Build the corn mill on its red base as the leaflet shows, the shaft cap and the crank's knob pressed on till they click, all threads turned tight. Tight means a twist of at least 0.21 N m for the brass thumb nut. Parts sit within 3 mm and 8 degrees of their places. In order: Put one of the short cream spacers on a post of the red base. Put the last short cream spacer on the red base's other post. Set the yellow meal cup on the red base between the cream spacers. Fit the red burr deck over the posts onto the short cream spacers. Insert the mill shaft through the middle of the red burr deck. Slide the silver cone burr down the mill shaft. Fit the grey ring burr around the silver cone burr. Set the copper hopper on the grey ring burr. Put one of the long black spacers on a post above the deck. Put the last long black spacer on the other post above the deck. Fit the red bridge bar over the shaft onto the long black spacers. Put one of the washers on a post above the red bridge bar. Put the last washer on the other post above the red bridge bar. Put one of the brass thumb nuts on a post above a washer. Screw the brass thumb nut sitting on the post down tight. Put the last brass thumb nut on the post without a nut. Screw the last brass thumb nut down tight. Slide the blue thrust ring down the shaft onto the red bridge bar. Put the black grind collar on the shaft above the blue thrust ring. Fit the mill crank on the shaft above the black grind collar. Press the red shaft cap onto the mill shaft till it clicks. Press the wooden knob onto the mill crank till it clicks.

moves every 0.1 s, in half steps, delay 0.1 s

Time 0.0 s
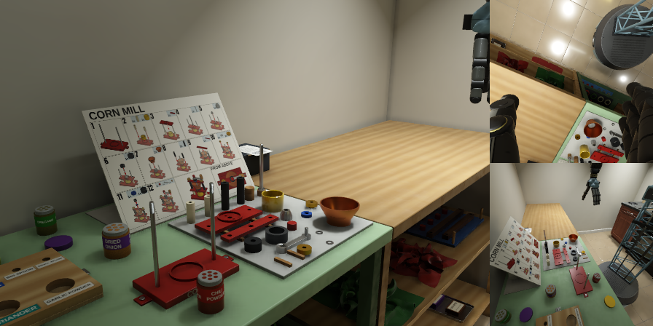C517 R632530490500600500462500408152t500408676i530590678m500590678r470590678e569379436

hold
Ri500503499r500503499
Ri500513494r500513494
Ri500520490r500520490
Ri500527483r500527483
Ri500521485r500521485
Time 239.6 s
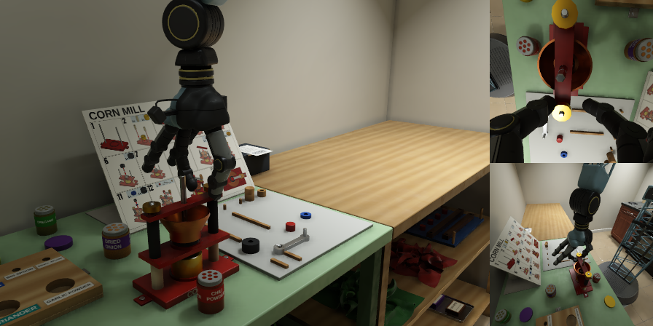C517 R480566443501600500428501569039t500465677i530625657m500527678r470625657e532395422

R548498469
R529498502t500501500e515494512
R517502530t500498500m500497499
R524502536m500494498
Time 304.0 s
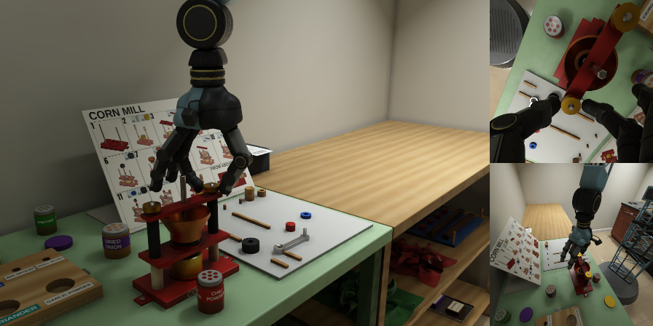C517 R486566443500600500405500531030t500472675i530596675m500525677r470596676e540395430

R500498500500508500500i500516490m500501501r500516490
R500500500500522500500t500499500i500515489r500515490
R500500500500526500500t500499500i500511491m500501500r500511492
R499500498500516500500r500509493
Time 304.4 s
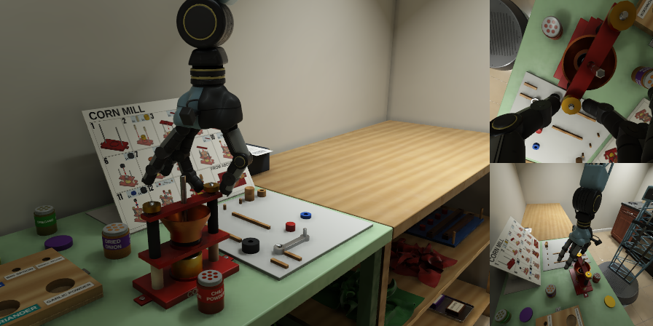C517 R486566443500600500407500537032t500471676i530616664m500527678r470615665e539395429

R500500500500506500500i500504496m500501500
Rr500503497
Ri500502499
Rt500501500m500499500r500501499
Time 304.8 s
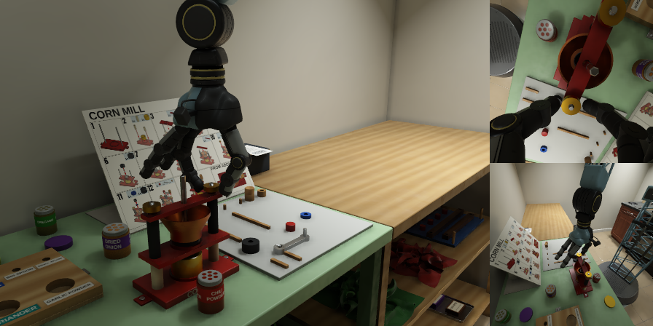C517 R486566443500600500410500544033t500471676i530623657m500527678r470623658e538394428

Rt500504500m500496500
hold
Rt500504500m500496500
Rt500499500m500499500
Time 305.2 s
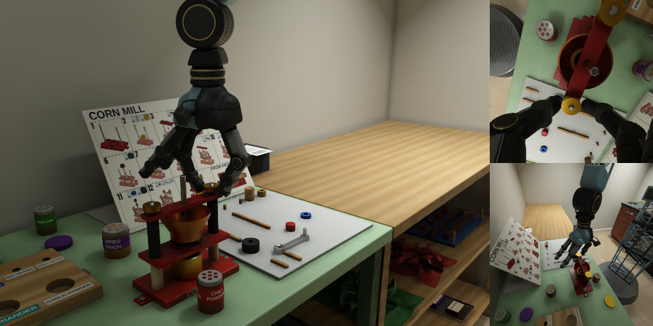C517 R486566443500600500410500544029t500473676i530625657m500525678r470625657e538394428

Rt500512496i500498501m500481493r500497503
Rt500526489i500495504m500461481r500493506
Rt500536482i500492506m500449469r500493506
R500498500500496500500i500493505r500492506
R500498500500476500500i500495503m500450469r500492506
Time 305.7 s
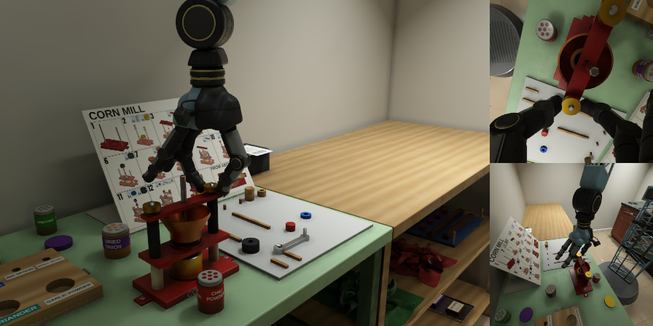C517 R486566443500600500410500544023t500475675i530615665m500522677r470619662e538395428

R500498500500458500500i500498501r500492506
R500498500500466500500i500501499r500492505
Ri500503498r500492505
Rt500534483r500492505
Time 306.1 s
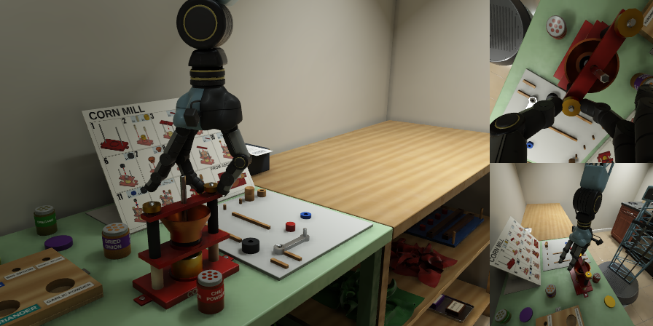C517 R486566442500600500403500525022t500476675i530604673m500521677r470610669e540395430

Rr500492505
hold
R501498502500486500500
R501498502500464500500e517506522
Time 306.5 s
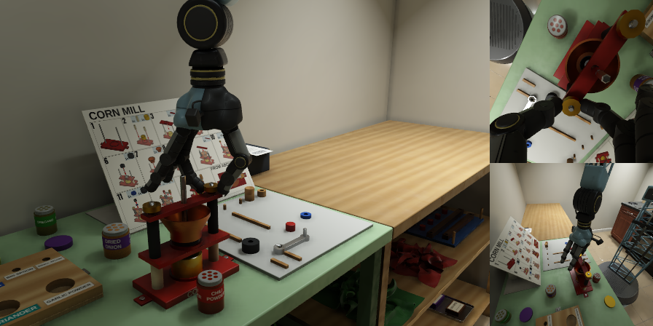C517 R486566443500600500403500525022t500476675i530604673m500521677r470600674e540395430

R501498502500460500500
R500498500499476498500
hold
hold
